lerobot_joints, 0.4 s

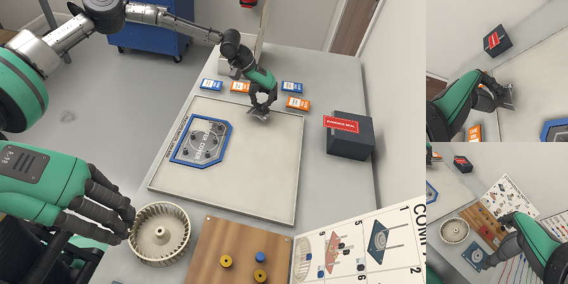R joints 124 33 -70 111 -93 98 -116, 426 -19 316, 0 -1 -100, 97 25 0, 96, tips 15 -12 123, 21 106 124, 4 106 125, -13 107 122, -28 104 102. L joints -37 115 27 71 110 -37 5, 599 552 65, 1 1 -100, -98 -18 -1, 7, tips 15 -36 124, 24 -56 125, 6 -59 125, -10 -40 61, -21 -40 56. Torso joints 200. Base. Camera 631 -144 653, -17 64 -75, 96 27 2
{"right_j1.pos": 123.9, "right_j2.pos": 33.1, "right_j3.pos": -69.6, "right_j4.pos": 111.5, "right_j5.pos": -93.0, "right_j6.pos": 98.0, "right_j7.pos": -115.9, "right_grip.pos": 100, "right_thumb_x.pos": 15.0, "right_thumb_y.pos": -12.1, "right_thumb_z.pos": 123.1, "right_index_x.pos": 21.1, "right_index_y.pos": 105.7, "right_index_z.pos": 124.2, "right_middle_x.pos": 4.0, "right_middle_y.pos": 106.3, "right_middle_z.pos": 125.3, "right_ring_x.pos": -12.5, "right_ring_y.pos": 106.7, "right_ring_z.pos": 121.6, "right_little_x.pos": -28.1, "right_little_y.pos": 104.4, "right_little_z.pos": 102.2, "left_j1.pos": -36.9, "left_j2.pos": 114.7, "left_j3.pos": 26.7, "left_j4.pos": 71.0, "left_j5.pos": 110.3, "left_j6.pos": -37.1, "left_j7.pos": 5.4, "left_grip.pos": 7, "left_thumb_x.pos": 15.1, "left_thumb_y.pos": -35.6, "left_thumb_z.pos": 124.5, "left_index_x.pos": 24.1, "left_index_y.pos": -55.8, "left_index_z.pos": 125.4, "left_middle_x.pos": 6.4, "left_middle_y.pos": -58.9, "left_middle_z.pos": 124.9, "left_ring_x.pos": -9.8, "left_ring_y.pos": -40.3, "left_ring_z.pos": 61.2, "left_little_x.pos": -21.4, "left_little_y.pos": -40.1, "left_little_z.pos": 55.7, "t1.pos": 199.6, "forward.pos": 0.0, "left.pos": 0.0, "turn_left.pos": 0.0}

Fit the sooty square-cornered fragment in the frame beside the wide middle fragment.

{"right_j1.pos": 123.9, "right_j2.pos": 33.1, "right_j3.pos": -69.6, "right_j4.pos": 111.5, "right_j5.pos": -93.0, "right_j6.pos": 98.0, "right_j7.pos": -115.9, "right_grip.pos": 100, "right_thumb_x.pos": 14.9, "right_thumb_y.pos": -12.0, "right_thumb_z.pos": 123.1, "right_index_x.pos": 21.1, "right_index_y.pos": 105.6, "right_index_z.pos": 124.3, "right_middle_x.pos": 3.9, "right_middle_y.pos": 106.3, "right_middle_z.pos": 125.3, "right_ring_x.pos": -12.6, "right_ring_y.pos": 106.7, "right_ring_z.pos": 121.6, "right_little_x.pos": -28.2, "right_little_y.pos": 104.3, "right_little_z.pos": 102.2, "left_j1.pos": -8.6, "left_j2.pos": 104.4, "left_j3.pos": 8.8, "left_j4.pos": 92.4, "left_j5.pos": 84.1, "left_j6.pos": -45.9, "left_j7.pos": 32.1, "left_grip.pos": 0, "left_thumb_x.pos": 15.3, "left_thumb_y.pos": -40.4, "left_thumb_z.pos": 123.1, "left_index_x.pos": 23.4, "left_index_y.pos": -53.1, "left_index_z.pos": 124.5, "left_middle_x.pos": 6.3, "left_middle_y.pos": -56.7, "left_middle_z.pos": 124.0, "left_ring_x.pos": -9.9, "left_ring_y.pos": -40.4, "left_ring_z.pos": 60.8, "left_little_x.pos": -21.1, "left_little_y.pos": -40.2, "left_little_z.pos": 55.7, "t1.pos": 199.6, "forward.pos": 0.0, "left.pos": 0.0, "turn_left.pos": 0.0}
